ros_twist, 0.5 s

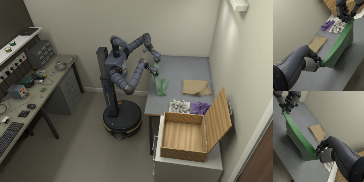R 465 -131 256, 8 0 -100, 91 41 8, 0, tips 16 50 120, 21 63 125, 4 59 124, -13 57 122, -27 60 110. L 464 98 257, 9 0 -100, -91 40 -8, 0, tips 15 -39 125, 21 -52 126, 2 -48 124, -13 -47 122, -27 -49 109. Base. Camera 672 -1756 1517, -18 72 -67, 98 19 -7

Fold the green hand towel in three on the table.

right_twist: {linear: {x: -0.027, y: 0.000, z: 0.135}, angular: {x: 0.00, y: -0.10, z: 0.00}}
right_gripper: {position: 0.000}
right_thumb: {thumb_x: 0.000, thumb_y: 0.000, thumb_z: 0.000}
right_index: {index_x: 0.000, index_y: 0.000, index_z: 0.000}
right_middle: {middle_x: 0.000, middle_y: 0.000, middle_z: 0.000}
right_ring: {ring_x: 0.000, ring_y: 0.000, ring_z: 0.000}
right_little: {little_x: 0.000, little_y: 0.000, little_z: 0.000}
left_twist: {linear: {x: -0.027, y: 0.000, z: 0.135}, angular: {x: -0.01, y: -0.10, z: 0.00}}
left_gripper: {position: 0.000}
left_thumb: {thumb_x: 0.000, thumb_y: 0.000, thumb_z: 0.000}
left_index: {index_x: 0.000, index_y: 0.000, index_z: 0.000}
left_middle: {middle_x: 0.000, middle_y: 0.000, middle_z: 0.000}
left_ring: {ring_x: 0.000, ring_y: 0.000, ring_z: 0.000}
left_little: {little_x: 0.000, little_y: 0.000, little_z: 0.000}
cmd_vel: {linear: {x: 0.000, y: 0.000}, angular: {z: 0.000}}
